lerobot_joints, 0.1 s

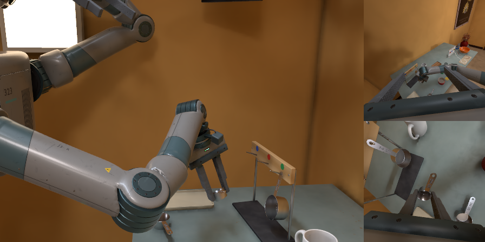R joints 65 10 -65 94 -133 100 134, 670 36 918, 33 7 -94, -85 -42 -33, 42. L joints 113 31 -23 137 -77 114 77, 373 129 1431, 72 -48 -50, -55 -83 0, 128. Torso joints 713. Camera 524 -894 1371, 4 97 -24, 100 -4 1
{"right_j1.pos": 64.9, "right_j2.pos": 9.6, "right_j3.pos": -64.7, "right_j4.pos": 93.8, "right_j5.pos": -133.1, "right_j6.pos": 100.5, "right_j7.pos": 133.7, "right_grip.pos": 33, "left_j1.pos": 112.9, "left_j2.pos": 31.0, "left_j3.pos": -22.5, "left_j4.pos": 137.2, "left_j5.pos": -76.8, "left_j6.pos": 114.3, "left_j7.pos": 76.7, "left_grip.pos": 100, "t1.pos": 713.3}

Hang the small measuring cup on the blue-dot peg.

{"right_j1.pos": 69.7, "right_j2.pos": 9.2, "right_j3.pos": -71.7, "right_j4.pos": 94.8, "right_j5.pos": -133.1, "right_j6.pos": 99.0, "right_j7.pos": 127.7, "right_grip.pos": 22, "left_j1.pos": 112.9, "left_j2.pos": 31.0, "left_j3.pos": -22.5, "left_j4.pos": 137.2, "left_j5.pos": -76.8, "left_j6.pos": 114.3, "left_j7.pos": 76.7, "left_grip.pos": 100, "t1.pos": 713.7}
